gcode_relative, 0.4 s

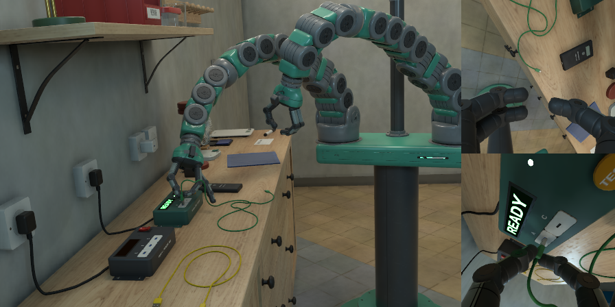R 842 -474 872, 63 10 -77, -58 72 -38, 43, tips 0 -9 146, 12 96 134, -12 7 143. L 614 -257 1008, -13 -33 -93, -25 -90 36, 22, tips 0 20 130, 12 -19 130, -12 -19 131. Camera 1986 239 1279, -88 -42 -22, -42 91 -8

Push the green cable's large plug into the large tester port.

T1 G91 G1 X-0.9 Y-0.1 Z-1.3 A0.0 B0.0 C0.0 S28.4
T2 G91 G1 X0.0 Y0.0 Z0.0 A0.0 B0.0 C0.0 S21.5
